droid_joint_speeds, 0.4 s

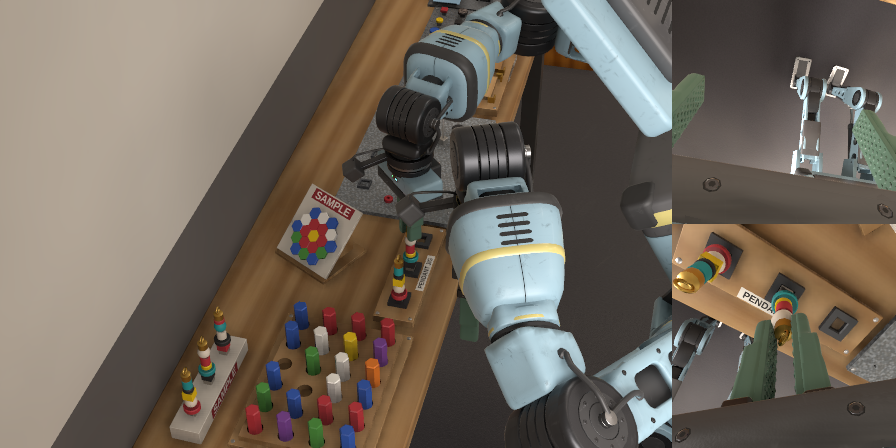R joints 128 9 -94 83 -82 88 -151, 517 11 921, -1 0 -100, 70 -71 -1, 13. L joints 149 65 -81 124 -58 111 -114, 355 293 1093, 0 0 -100, 0 -100 0, 110. Torso joints 360. Base. Camera 187 1230 2040, 26 -71 -66, -95 -30 -5

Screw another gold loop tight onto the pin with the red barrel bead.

[0.08, -0.01, -0.11, 0.00, 0.09, -0.09, 2.04, 1.00, 0.00, 0.00, 0.00, 0.00, 0.00, 0.00, 0.00, 0.00, 0.000, 0.000, 0.000, 0.000]
